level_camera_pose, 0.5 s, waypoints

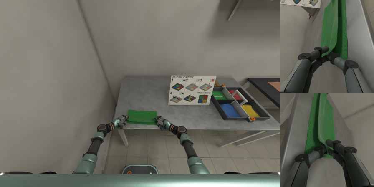R 138 775 372, -66 41 63, 0 -84 54, 0, tips 0 -7 146, 12 4 148, -12 3 147. L -114 773 384, 67 41 62, -1 84 -54, 0, tips 0 5 146, 12 -4 148, -12 -1 147. Base. Head 0 49. Camera 1610, 0 75 66, 100 0 0
R534694343434541563500416554000t500500500i500500500m500500500 L471693346567541562499584446000t500500500i500500500m500500500 B500500500 E500500

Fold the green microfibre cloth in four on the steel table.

R534695342434540564500415553000t500518491i500484492m500486493 L471694344568539562500585447000t500482490i500517492m500512494
